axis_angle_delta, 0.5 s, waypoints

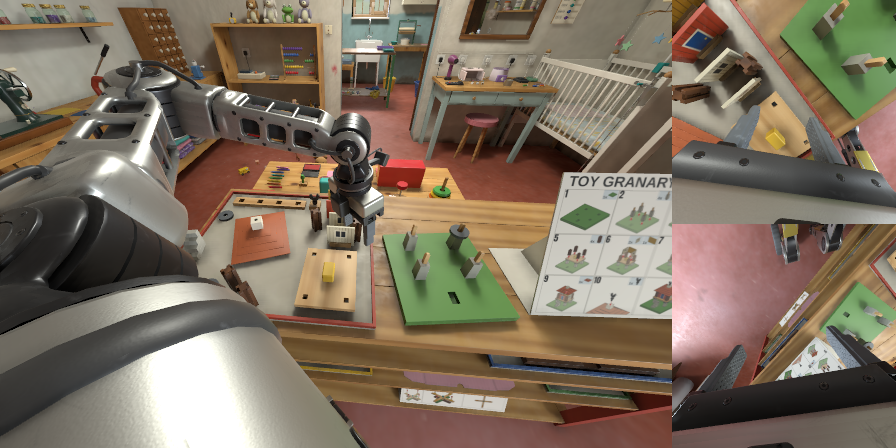R 343 -212 385, 0 0 -100, 0 100 0, 110. L 390 264 134, 14 -4 -99, -23 -97 1, 64. Base. Head 43 43. Camera 100 57 479, 53 50 -68, 69 -73 0

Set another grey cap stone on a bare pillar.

right position: 0.0 0.0 0.0
left position: -15.9 11.8 0.2; rotation: 0.21 0.69 -0.69 6.4
base: 0.0 0.0 0.0
